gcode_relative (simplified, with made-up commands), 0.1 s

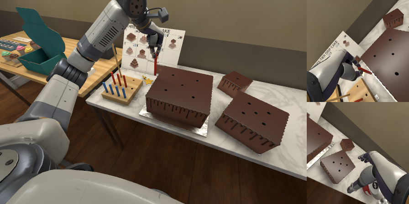R 468 -303 348, 0 0 -100, 100 0 0, 96, tips 15 -12 123, 21 106 124, 4 106 125, -13 107 122, -28 104 102. L 609 207 257, 0 0 -100, -96 27 0, 1, tips 15 -35 124, 16 -57 126, 7 -45 64, -10 -42 58, -22 -41 52. Base. Camera 123 29 509, 62 24 -74, 36 -93 0

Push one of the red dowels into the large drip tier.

T2 G91 G1 X6.1 Y-22.9 Z-1.1 A0.0 B0.0 C0.0 S0.3
